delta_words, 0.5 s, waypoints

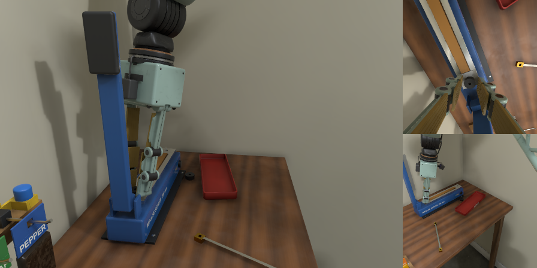R -132 299 573, -14 97 -18, 79 0 -61, 35. Camera 400, 0 32 95, 100 -1 0

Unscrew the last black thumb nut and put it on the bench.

R right 1 near 3 cw 37
